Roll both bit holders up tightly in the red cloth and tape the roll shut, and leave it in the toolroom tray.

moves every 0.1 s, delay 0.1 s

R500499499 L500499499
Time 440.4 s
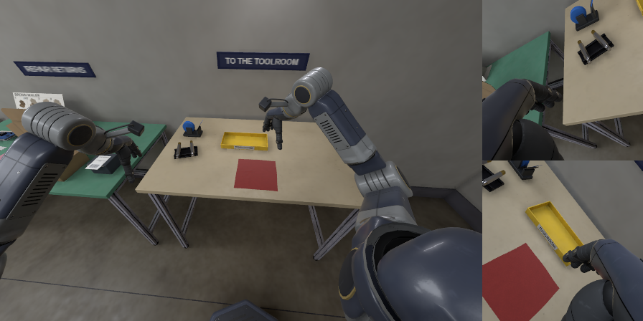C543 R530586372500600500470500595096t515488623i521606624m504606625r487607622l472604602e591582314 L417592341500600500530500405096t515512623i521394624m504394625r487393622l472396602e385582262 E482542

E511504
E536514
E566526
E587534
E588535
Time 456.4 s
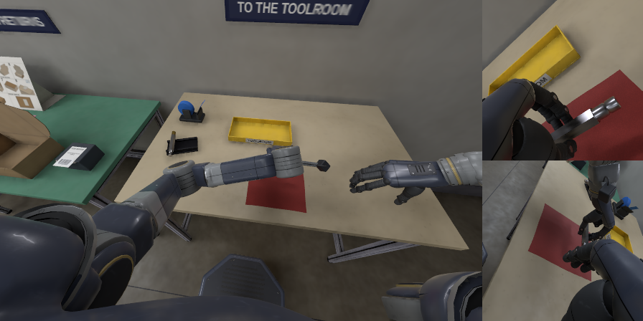C553 R596607298494600502406494532096t515488623i521606624m504606625r487607622l472604602e621595226 L537629336501600505484505401015t514468624i523438625m506438626r490457556l478458551e458605310 E509553

L499503499
L499513499
L499518499500499500500
L499517499
L499513499
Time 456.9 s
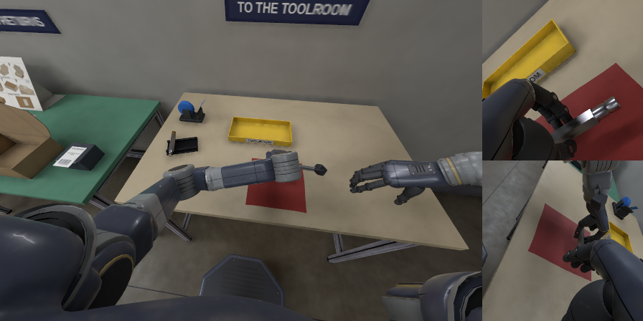C553 R596607298494600502406494532096t515488623i521606624m504606625r487607622l472604602e621595226 L538636336501600505485505401015t514468624i523438625m506438626r490457556l478458551e457608308 E509553

L498510499
L498506499
L499502499
hold
hold
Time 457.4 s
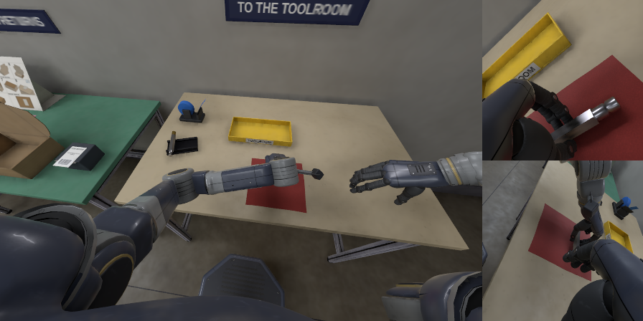C553 R596607298494600502406494532096t515488623i521606624m504606625r487607622l472604602e621595226 L537640336501600505485505401015t514468624i523438625m506438626r490457556l478458551e456610307 E509553

hold
L499499499t500494498i500503499m500503498
Lt500499500i500501500m500501500
Lt500501500i500499500m500499500
Lt500502500i500497500m500497500
Lt500503500i500496500m500496500
Lt500507500i500493500m500493500r500501502l500501501
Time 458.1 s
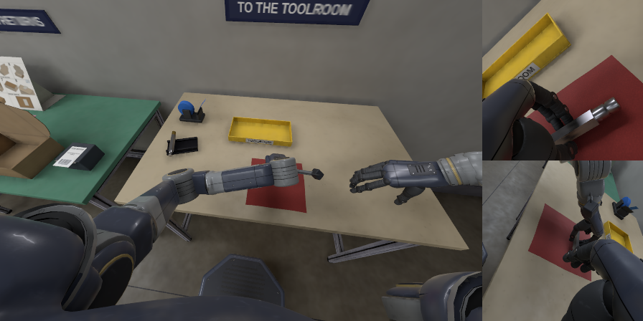C553 R596607298494600502406494532096t515488623i521606624m504606625r487607622l472604602e621595226 L537640336501600505485505401019t514471625i524436625m506436626r490457556l478458551e456610307 E509553

Lt501512500i500490500m500490500l501502503
Lt501510500r500502506l501502506
Lt501505499i500495500r500501504l500500504
Lt500501500l500501503
Lr500500502l500500502
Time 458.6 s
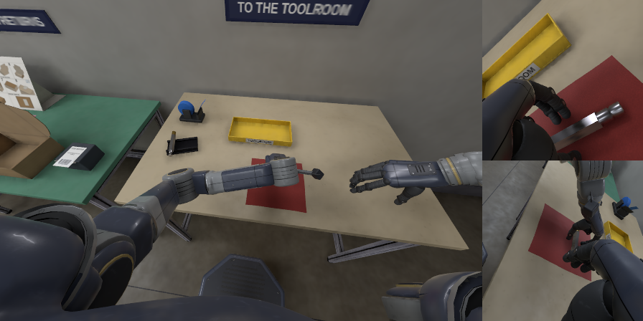C553 R596607298494600502406494532096t515488623i521606624m504606625r487607622l472604602e621595226 L537639336501600505485505401042t515482624i524426625m506425626r490459561l478460556e456610307 E509553

hold
Lr500500502l500500502
Lr500500502
L499496499r500500502
L499490499r500500502l501500501
L497483500e501491507
L493477501r500501501
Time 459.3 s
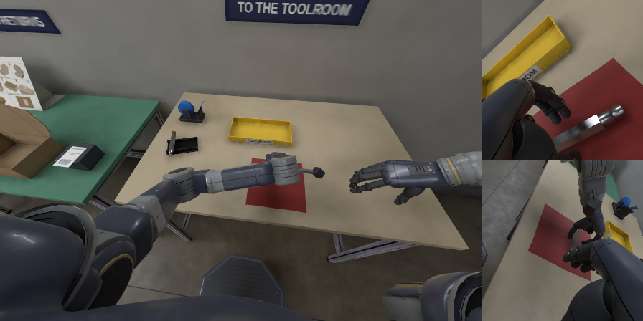C553 R596607298494600502406494532096t515488623i521606624m504606625r487607622l472604602e621595226 L537636336501600505485505401042t515482625i524425625m506425626r490459566l479461559e457608308 E509553

L487473504
L477473507
L467476510500502500500
L458480514500505500500e463498500
L451485516499509500500e453500495
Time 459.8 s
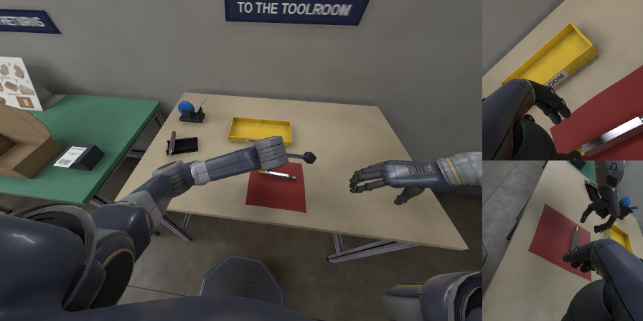C553 R596607298494600502406494532096t515488623i521606624m504606625r487607622l472604602e621595226 L526624340501600505483506402042t515482625i524425625m506425626r490460566l479461559e450606310 E509553

L449489516500514500500e447503487
L449493516500519500500e446504480
L448495517500522500500e448504474
L447496517500523500500e453502472
L447496517500523500500e460498474
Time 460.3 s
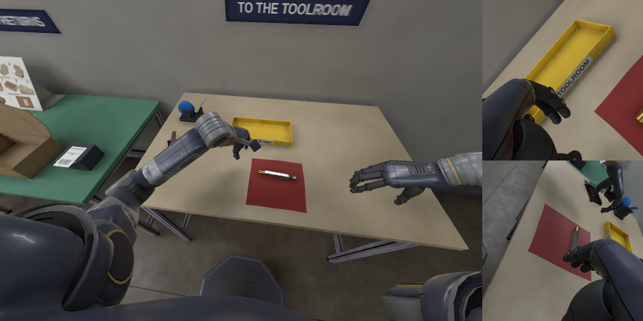C553 R596607298494600502406494532096t515488623i521606624m504606625r487607622l472604602e621595226 L499619350503600504452505412042t515482625i524425625m506425626r490460566l479461559e423607302 E509553

L447497517500523500500e467495478
L448497518500524500500
L448497517500524500500
L448496517500524500500
L448496517500524500500
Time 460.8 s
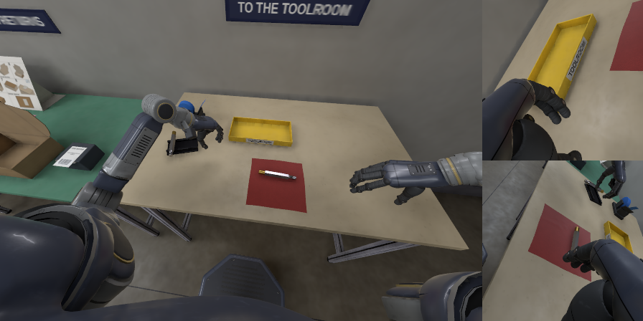C553 R596607298494600502406494532096t515488623i521606624m504606625r487607622l472604602e621595226 L468617361504600502417505445042t515482625i524425625m506425626r490460566l479461559e404603291 E509553

L448497517500524500500
L449498516501523500500e493476512
L452499516501520500500e495475514
L453502516501515501500e499477516
L456507514500510501500e501481514
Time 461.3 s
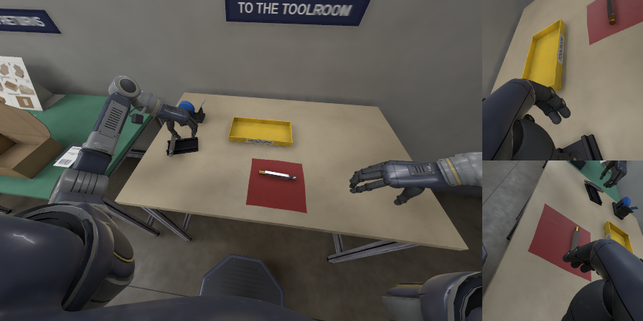C553 R596607298494600502406494532096t515488623i521606624m504606625r487607622l472604602e621595226 L443617370506600501403506478042t515482625i524425625m506425626r490460566l479461559e401594295 E509553

L458510513500506501500e502482513
L460513513e503484512
L469511510
L484506504500500500500
hold
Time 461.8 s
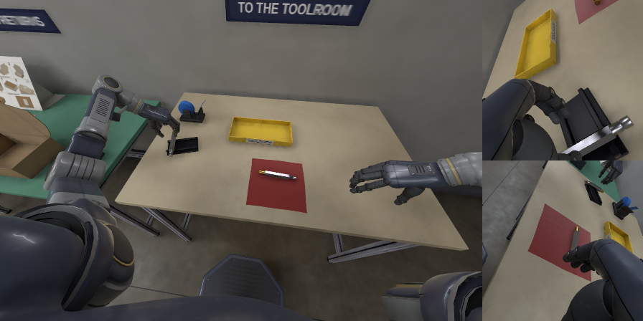C553 R596607298494600502406494532096t515488623i521606624m504606625r487607622l472604602e622595226 L423622377506600501401506485042t515482625i524425625m506425626r490460566l479461559e402585301 E509553

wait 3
L500500499
hold
L500500499
hold
hold
L500511499
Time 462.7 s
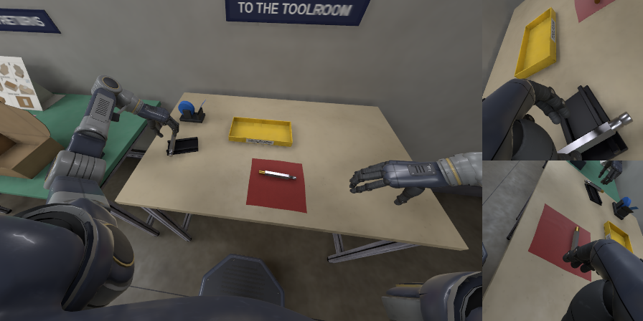C553 R596607298494600502406494532096t515488623i521606624m504606625r487607622l472604602e621595226 L423623377505600501401505485042t515482625i524425625m506425626r490460566l479461559e402585302 E509553

L500522499
L500524499
L500520499
L499517499
L499515498
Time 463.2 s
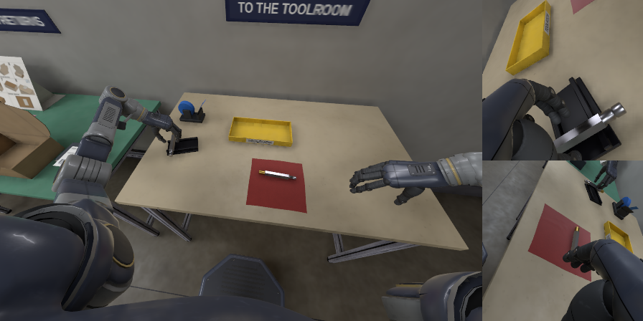C553 R596607298494600502406494532096t515488623i521606624m504606625r487607622l472604602e621595226 L423632377506600500401506485042t515482625i524425625m506425626r490460566l479461559e404589301 E509553

L500510498
hold
hold
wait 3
L500498499
hold
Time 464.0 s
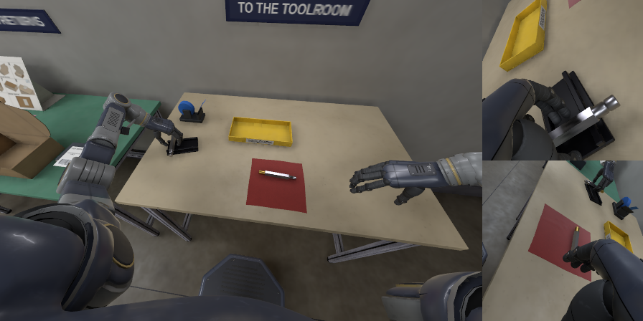C553 R596607298494600502406494532096t515488623i521606624m504606625r487607622l472604602e621595226 L423637377505600501401505485042t515482625i524425625m506425626r490460566l479461559e405590301 E509553

hold
hold
Lt500494500i500504500m500506500
hold
Lt500494500i500505500m500506500
Lt500495500i500504500m500506500
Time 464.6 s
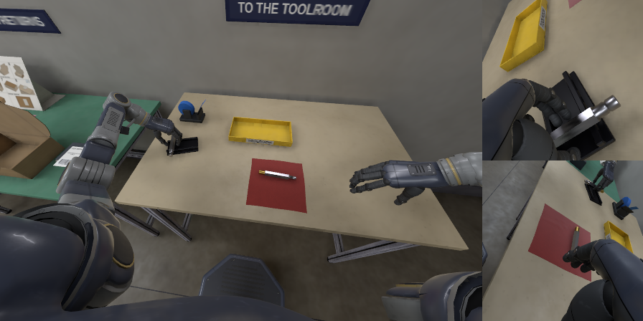C553 R596607298494600502406494532096t515488623i521606624m504606625r487607622l472604602e621595226 L423637377505600501401505485032t515476625i524429625m506430626r490460566l479461559e405590301 E509553

Lt500495500i500504500m500506500
Lt500495500i500504500m500506500
Lt500495499i500504500m500506499
Lt500495499i500504500m500501499
Lt500496500i500505500
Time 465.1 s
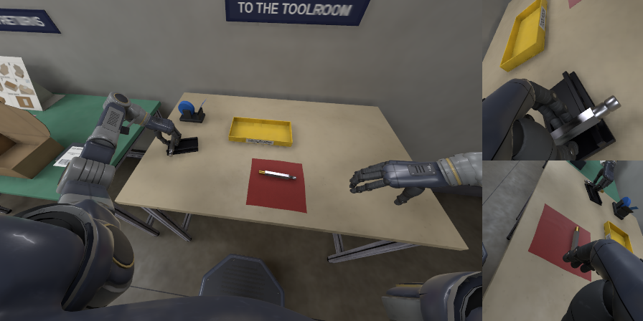C553 R596607298494600502406494532096t515488623i521606624m504606625r487607622l472604602e621595226 L423637377505600501401505485018t515469624i524435625m506437626r490460566l479461559e405590301 E509553

Lt500502500i500505500
Lt500500499i500501499m500503499
Lt501495498i499502499m500505499r500499498l500500499
Lt501489497i499503498m500506498r500500497l500500497
Li499504499r500500497
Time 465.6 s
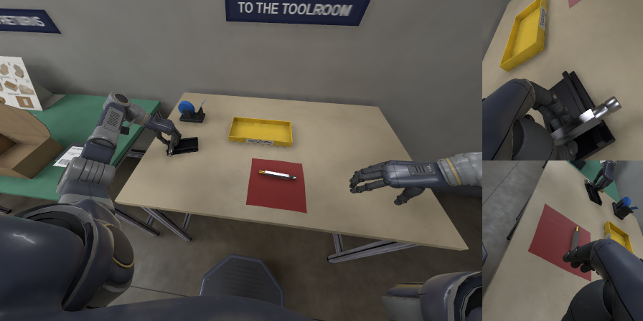C553 R596607298494600502406494532096t515488623i521606624m504606625r487607622l472604602e621595226 L423637377505600501401505485017t515469624i523437625m506437625r490460565l479460559e405590301 E509553

Lr500500497l501500497
Li500504499m500505498r500500497l501499498
Li500505499r500500497l501499498
Lr500500497l500500498
hold
L501490498m499506498r500499497l500500498
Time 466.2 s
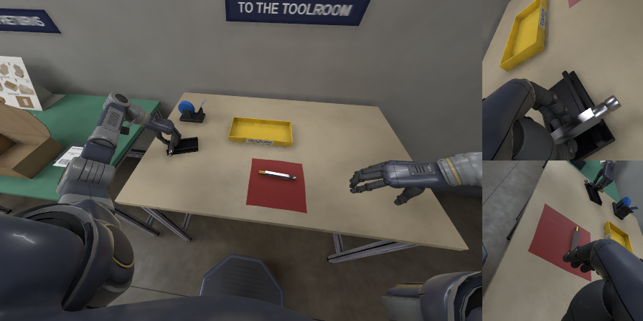C553 R596607298494600502406494532096t515488623i521606624m504606625r487607622l472604602e621595225 L423637377505600501401505485015t515468624i524438625m507438625r490460560l479460554e405590301 E509553

L504476497
L511467494e492494496
L521468489r499499499l500499499e492498493
L532475484500499500500e495507490
L541481480500498500500e498514489
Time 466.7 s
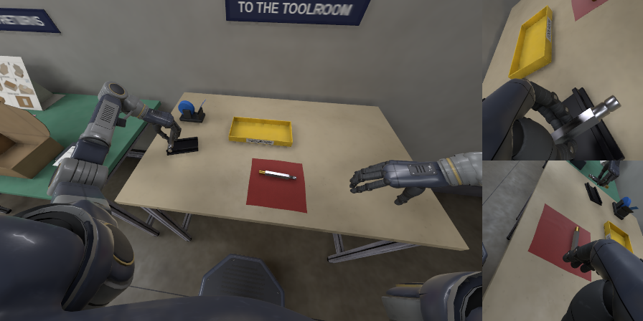C553 R596607297494600502406494532096t515488623i521606624m504606625r487607622l472604602e622595225 L428625374505600501401505485015t515468624i524438625m506438625r490459557l479459552e402589299 E509553

L547486477500496500500r500499499l500499499e500518488
L550490476500491500500e501520487
L550494476500485500500e502521485
L551498475500481499500e505522485
L551500475500478499500e508521487
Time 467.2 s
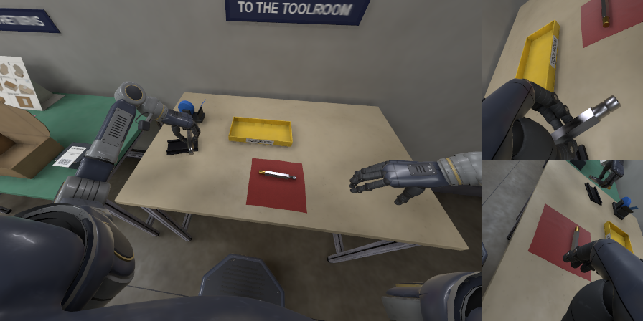C553 R596607298494600502406494532096t515488623i521606624m504606625r487607622l472604602e621595226 L456619362504600502405504468015t515468624i524438625m506438625r490458556l478458551e402601290 E509553

L552500475500476499500e510518492
L552500475500475499500
L552501475500475500500
L552501475500475500500
L552501475500476499500
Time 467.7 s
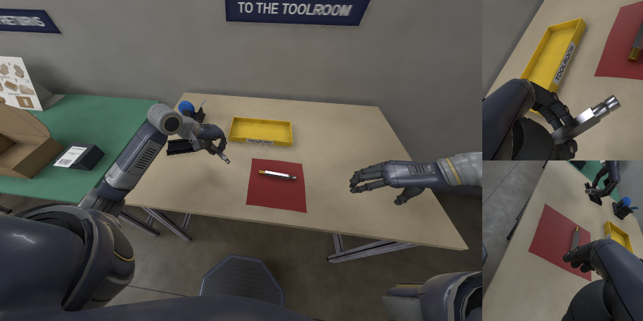C553 R596607298494600502406494532096t515488623i521606624m504606625r487607622l472604602e621595226 L481620350503600504426504433015t515468624i524438625m506438625r490458556l478458551e408609289 E509553

L551500475500475499500
L551500476500475499500e546499532
L550501477501476500500e553495533
L549503477500477500500e559494528
L547505477500481500500t499491498i499504499r500499500e559495520
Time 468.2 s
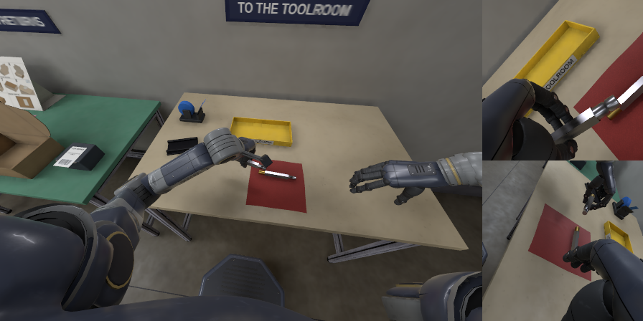C553 R596607298494600502406494532096t515488623i521606624m504606625r487607622l472604602e621595226 L509622337501600505463505407015t515468624i524438625m506438625r490458556l478458551e430610303 E509553

L543508479500487500500e553496511
L539512480500492500500e543498504
L536515482e535500499
L526512486e524501497
L511505493500500499500e510500498
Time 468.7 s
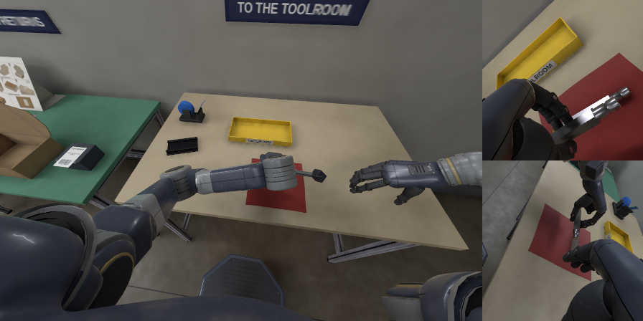C553 R596607298494600502406494532096t515488623i521606624m504606625r487607622l472604602e621595226 L532628326500600505485505401015t514468624i523438625m506438625r490457556l478458551e457608308 E509553

L501500498
hold
hold
hold
hold
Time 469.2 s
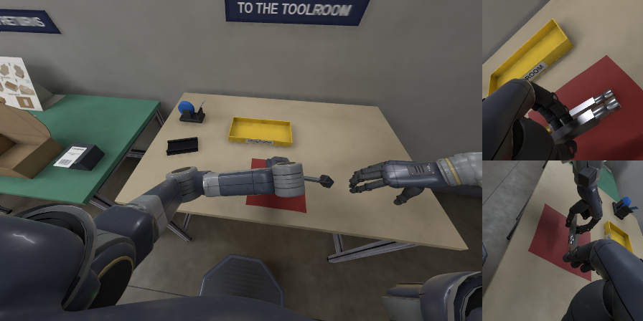C553 R596607298494600502406494532096t515488623i521606624m504606625r487607622l472604602e621595226 L536629324501600505485505401015t514468624i523438625m506438625r490457556l478458551e459609308 E509553

hold
hold
L498509499
L498519499
L499519499
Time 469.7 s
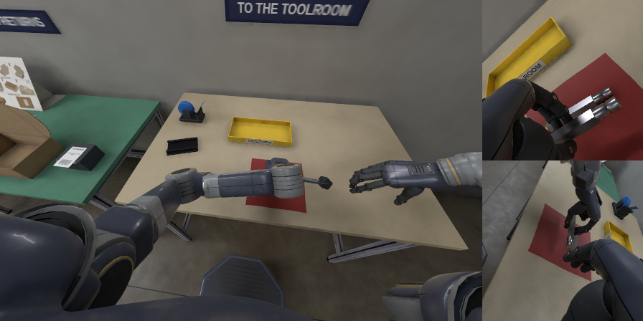C553 R596607298494600502406494532096t515488623i521606624m504606625r487607622l472604602e621595226 L535633324501600505485505401015t514468624i523438625m506438625r490457556l478458551e458609307 E509553

L499514499
L499511499
L499508499
L499504499
hold
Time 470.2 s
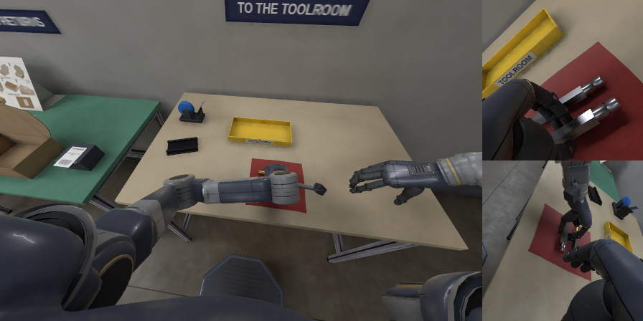C553 R596607298494600502406494532096t515488623i521606624m504606625r487607622l472604602e621595226 L536640324501600505485505401015t514468624i523438625m506438625r490457556l478458551e456613304 E509553

hold
Lt501490497i500503499m500506497
L499499499t501493498i500502499m500505498
Lt500498500i500501500m500502500
Lt500501500i500499500m500499500
Lt499502500i500498500m500498500
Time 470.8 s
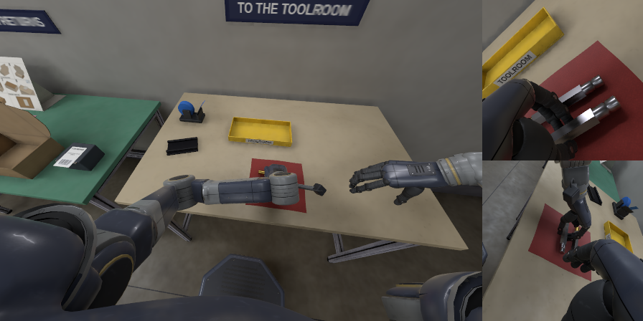C553 R596607298494600502406494532096t515488623i521606624m504606625r487607622l472604602e621595226 L536640324501600505485505401016t515469624i524438625m506438625r490457556l478458551e456613304 E509553

Lt500503500i500497500m500497500
Lt500503500i500496500m500496500
Lt500504500i500496500m500495500r500502503l501502502
Li500497500r500503504l500501503
Lt501502500r500502506l501502505
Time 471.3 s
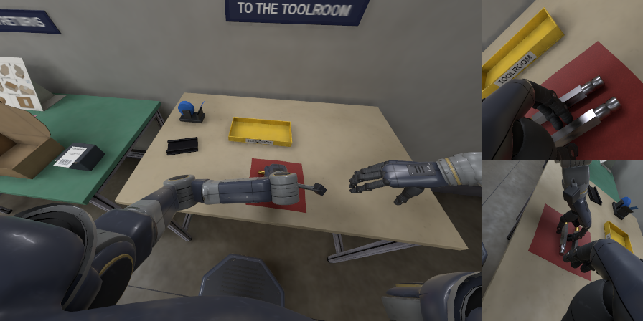C553 R596607298494600502406494532096t515488623i521606624m504606625r487607622l472604602e621595226 L536640324501600505485505401025t514473624i524433625m506433626r490458557l478458551e456613304 E509553

Ll500501503
Ll501502503
Lr500500502l500501503
L499498500r500500502
L499493500r500500502
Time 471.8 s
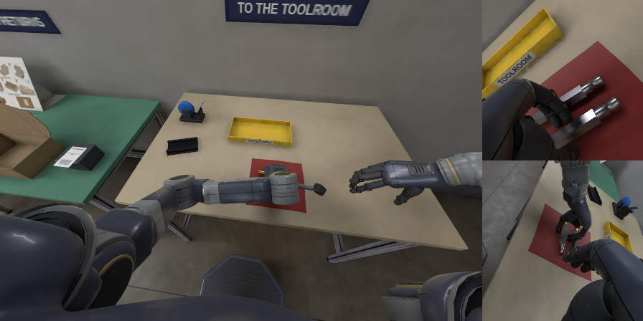C553 R596607298494600502406494532096t515488623i521606624m504606625r487607622l472604602e621595226 L536640324501600505485505401029t515475624i524432625m506431626r490460563l479461558e456613304 E509553

L498487499r500500502l500500501e502493507
L496481499
L492476500
L486472501
L482472502
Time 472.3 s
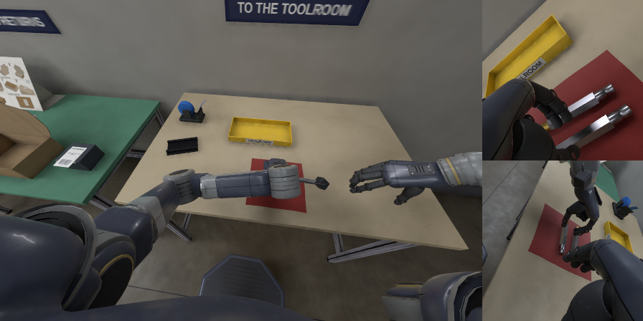C553 R596607298494600502406494532096t515488623i521606624m504606625r487607622l472604602e621595226 L533631325501600505485505401029t515475624i524432625m506431626r490460566l478461559e457610307 E509553

L487482501
hold
L499499500
hold
hold
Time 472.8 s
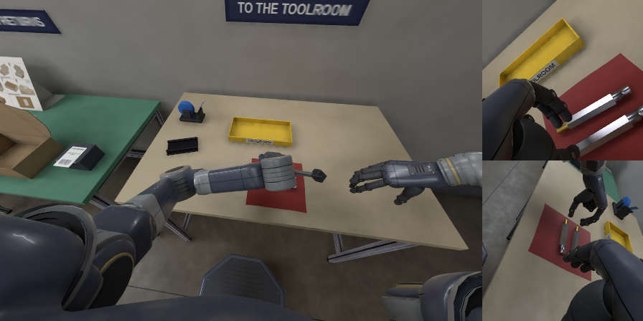C553 R596607298494600502406494532096t515488623i521606624m504606625r487607622l472604602e621595226 L529624326501600505485505401029t515475624i524432625m506431626r490460566l478461559e455608308 E509553

Lt500504501i500494502m500504498
Lt499515502i497482503m499517486
Lt500527501i497472501m499524469
Lt500531498i493472497m500521460
Lt501523496i494481495m501507468
Li495491497m501501480
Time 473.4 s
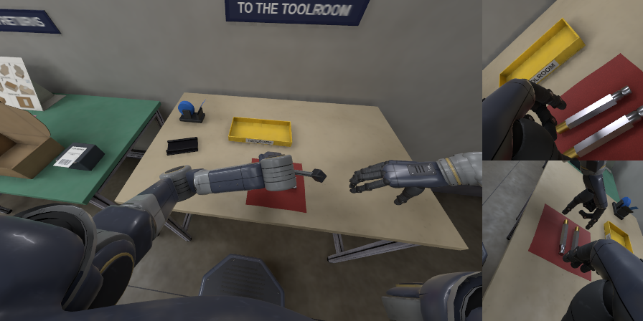C553 R596607298494600502406494532096t515488623i521606624m504606625r487607622l472604602e621595226 L529624326501600505485505401056t515500626i520403627m505455595r490460566l478461559e455608308 E509553

hold
hold
hold
Rm500499500 Lm500500499
Ri498500500m500485500r500492501l500499501
Ri496500500m500453485r500462496l502480507
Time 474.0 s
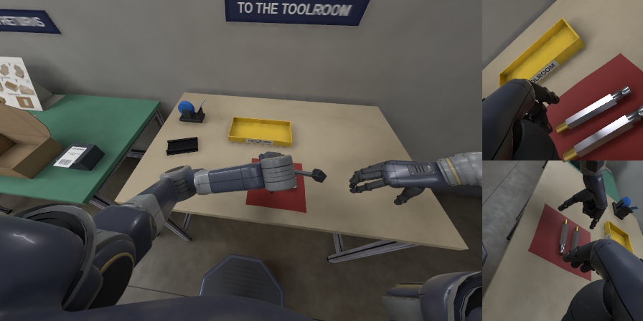C553 R596607298494600502406494532096t515488623i521606624m504606625r487607622l472604602e621595226 L529624326501600505485505401072t515512623i515395624m506456575r490460566l478461559e455608308 E509553

Ri495500500m501445465r502437471l505448498
Rm502458453r502447450l507438471
Ri498500500m502483464r502474452l505459452
Rm501495483l502486462
Rm501499495r501500491l500500483
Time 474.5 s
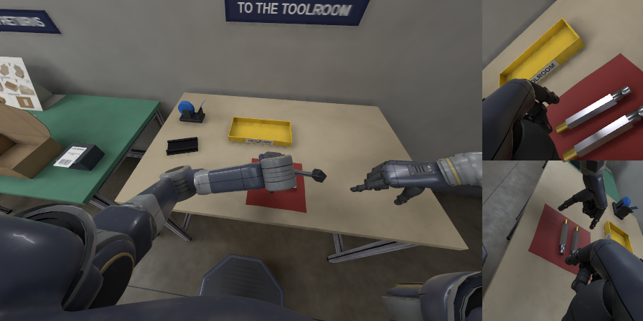C553 R596607298494600502406494532071t515488623i516604624m506545580r489540576l479538578e621595226 L529624326501600505485505401072t515512623i515395624m506456574r490460566l478461559e455608308 E509553

hold
R498500499t500503501i500497501m500500499r500500498l501501497 L498499498501501500500t500492502i500503501
R493503499t500511501i500489501e501497497 L496500496501506500500t500482502i500511502
R486507500t500511501i500489501e502495494 L494502494500512500500i500511501
R483508500t500513500i500487500e500498496 L492502492500515500500t500488500i500513500
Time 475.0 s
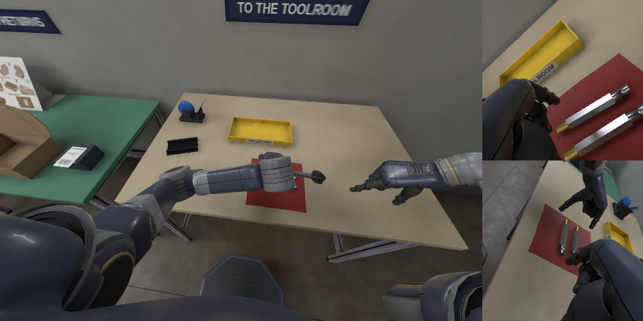C553 R595608298494600502406494532065t515492624i515601625m506544574r490540566l479539560e621594225 L529625325501600506481506402062t515505624i515399625m506456574r490460566l478461559e453609308 E509553

R483508500t500511500i500487500e498504499 L492502492500515500500t500490500i500510500
R483509500t500513500i500487500e496507500 L492503492500515499500t500488500i500512500e477503496
R483509500t500514500i500487500 L492503492500515499500t500488500i500512500
R483508500t500512500i500488500 L492502492500515500500t500490500i500511500
R483509500t500510500i500489500 L493502492500516500500t500491500i500512500
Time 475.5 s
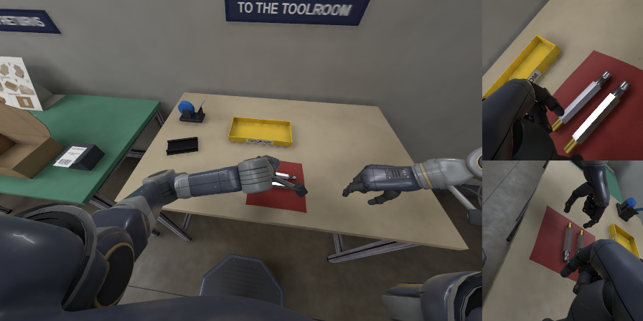C553 R586613298494600502406494532031t515514624i516578625m506544574r490540566l479539559e620597224 L525626321503600505452506413029t515483625i515421625m506456574r490460566l478461559e439611305 E509553

R483509500t500509500i500496500 L493503492500515500500t500501500i500502500
R483509500t500503500i500496500 L492503492500515500500t500495499i500507499m500500499r500500499l501499499
R483508500t500505499i500492499m500500499r500500499 L492502493500515500500t500500499i500501500m500500501r500500501l501500501
R483508501t500501500i499498500m500500501r501500500 L492502493500515499500t500495499i500506499m500500499r499500500l501500500
R483509500t500508499i500493499m500500499r500500499 L492503492499515499500t500499500i500501500m500500501r500500501l500500501e480497493
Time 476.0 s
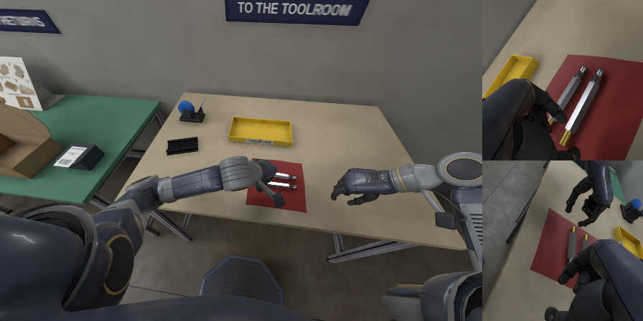C553 R578618299494600502406494532017t515523624i516568625m506544574r490540566l479539559e618601225 L522628317504600505431506428019t515477624i515430625m506456574r490460565l479461559e431612301 E509553

R483509500t501519495i502484495m500500497r500501498l500500498 L493502492499515500500t500499500i500502500
R483509500t500500501i500502500m500500501r500500501l500500501e497504502 L493502493500515500500t500495499i500505499m500500499r500500498l500500499
R484509500t500494501m500500502l500500501 L492502493500515500500t499500500i500501500m500499500r500500499l501500500
R484509500m500500502e492511504 L492503492500515500500t500496499i500504499m500500499l500500499
R483508500e491513505 L493503492500515499500t500502501i500498501m500500501r500500501l500500501
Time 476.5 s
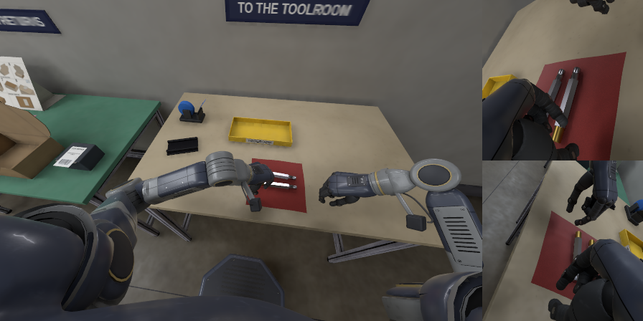C553 R569624300494600502406494532009t515530624i516564624m506543574r490540566l479539559e615604226 L518629314505600503413505451013t515473624i516434625m506456573r490460565l479461559e421611298 E509553

R483508500 L493502493500515499500t500497500i500503500m500500499r500499500l500500499
R483509500 L493502493500516500500t500502501i500498501m500500501r500500501l500500501
R483509500 L493503492500516500500
R484509500 L493503492500515500500
R484509500 L493502492500515500500i499499500
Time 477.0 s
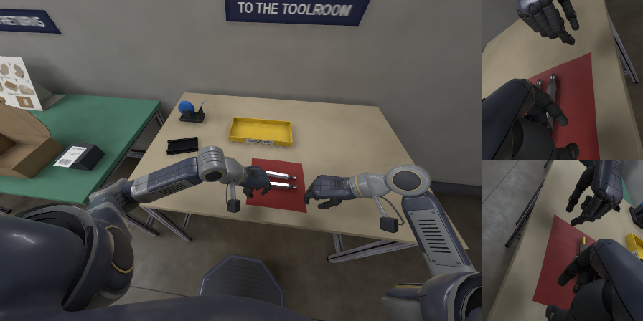C553 R560629300494600502406494532015t515526624i515568625m506544574r490540566l479539560e612610228 L515631310506600502403506479014t515474624i516433626m506457574r490460566l479461560e414608296 E509553

R485508500 L493502493500514500500
R490505500 L495502496500509500500
hold
R499500499
hold
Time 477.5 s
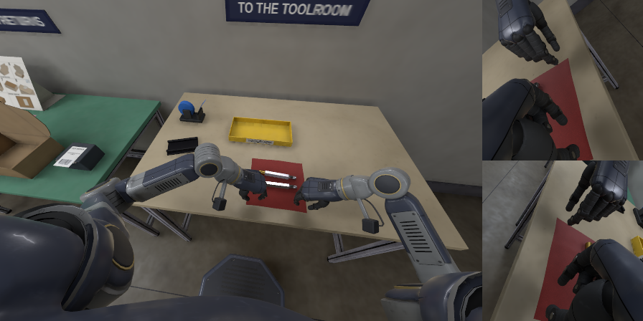C553 R554632301494600502406494532015t515526624i515568625m506544574r490540566l479539560e610612229 L512632307506600501400506498015t515475624i515432626m506457574r490460566l478461560e411606295 E509553

hold
hold
R499508499 L499509498
R498517498 L498517498
R498516498 L498516498500501500500e497504493
R499511499 L499512499e498501497
